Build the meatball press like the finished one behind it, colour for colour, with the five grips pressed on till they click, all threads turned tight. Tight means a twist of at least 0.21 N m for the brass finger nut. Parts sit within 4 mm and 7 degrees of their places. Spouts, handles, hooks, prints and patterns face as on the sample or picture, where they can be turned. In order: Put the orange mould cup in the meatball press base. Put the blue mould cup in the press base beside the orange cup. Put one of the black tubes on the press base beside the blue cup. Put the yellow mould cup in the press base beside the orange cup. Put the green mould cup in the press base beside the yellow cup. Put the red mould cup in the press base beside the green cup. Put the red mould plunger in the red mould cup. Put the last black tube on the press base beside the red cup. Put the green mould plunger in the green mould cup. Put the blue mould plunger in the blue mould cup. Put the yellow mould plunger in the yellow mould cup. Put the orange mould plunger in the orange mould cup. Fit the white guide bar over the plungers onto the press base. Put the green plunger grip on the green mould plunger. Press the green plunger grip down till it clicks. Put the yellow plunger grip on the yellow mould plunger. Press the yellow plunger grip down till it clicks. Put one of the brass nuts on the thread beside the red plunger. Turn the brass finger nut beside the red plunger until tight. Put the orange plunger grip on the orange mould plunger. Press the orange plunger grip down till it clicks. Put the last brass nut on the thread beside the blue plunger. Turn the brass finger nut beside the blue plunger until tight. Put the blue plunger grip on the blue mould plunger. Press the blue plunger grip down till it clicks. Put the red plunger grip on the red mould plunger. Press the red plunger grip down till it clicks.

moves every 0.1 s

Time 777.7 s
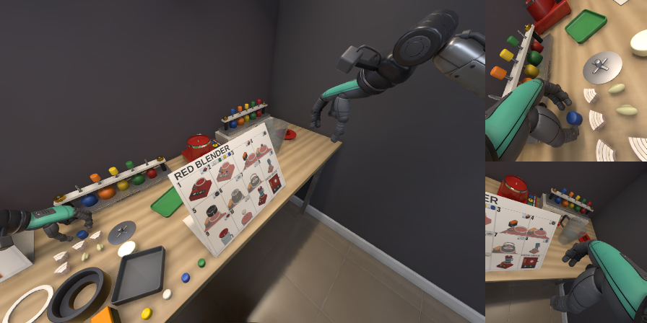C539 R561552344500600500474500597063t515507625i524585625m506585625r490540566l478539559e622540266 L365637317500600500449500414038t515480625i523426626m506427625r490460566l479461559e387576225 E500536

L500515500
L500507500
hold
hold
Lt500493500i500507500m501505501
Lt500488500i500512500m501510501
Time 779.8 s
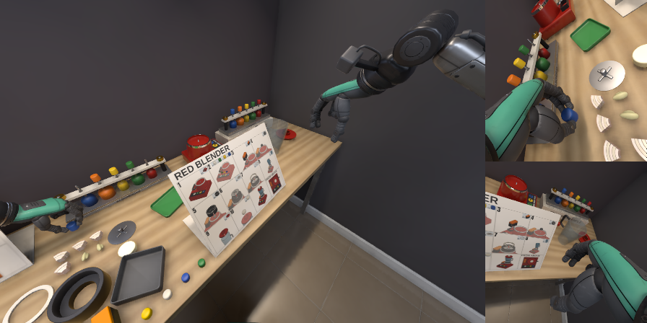C539 R561552344500600500474500597063t515507625i524585625m506585625r490540566l478539559e622540266 L364626317500600500450500414017t515468624i524436625m507436625r490459557l479460552e385573223 E500536

hold
hold
Lr500499499l500499499e502504501
Le510518505
Le519531511
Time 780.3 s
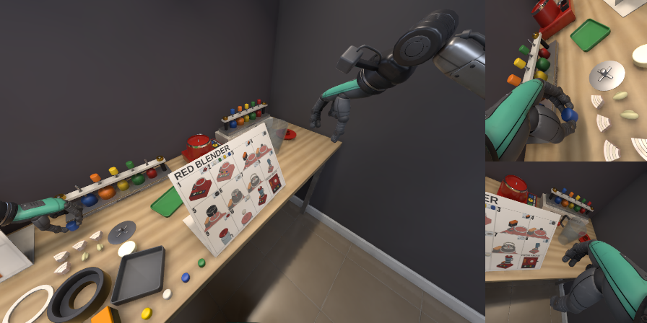C539 R561552344500600500474500597063t515507625i524585625m506585625r490540566l478539559e622540266 L364626317500600500449500414017t515468624i524436625m507436625r490458556l478459551e387575223 E500536

Le524535516
Le526532519
Le526529522
Le527525525
Le527521528
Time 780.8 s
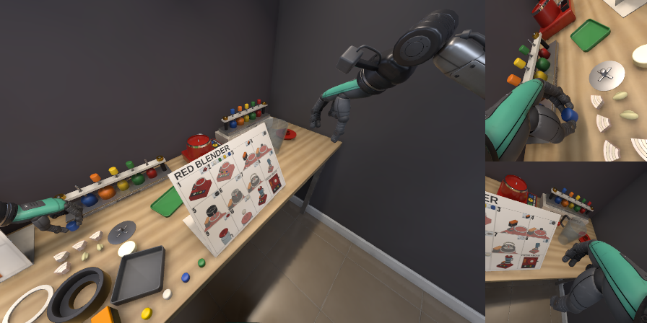C539 R561552344500600500474500597063t515507625i524585625m506585625r490540566l478539559e622540266 L364626317500600501450501414017t515468624i524436625m507436625r490458556l478459551e399591233 E500536

L501500500e521514523
Le511507513
hold
hold
hold
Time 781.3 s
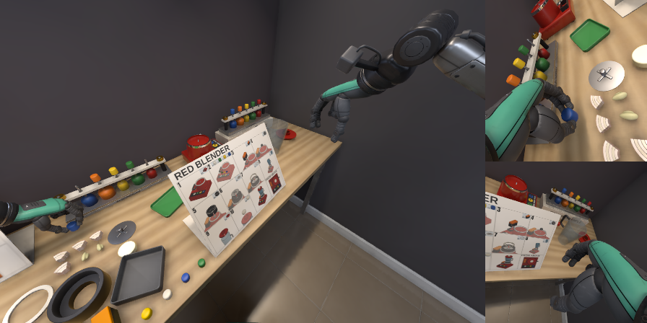C539 R561552344500600500474500597063t515507625i524585625m506585625r490540566l478539559e622540266 L365626317500600500449500414017t515468624i524436625m507436625r490458556l478459551e405595239 E500536

L498490504499496500500
L496478508500492500500
L494463513500488500500
L493456516500485499500
L491452520500483499500
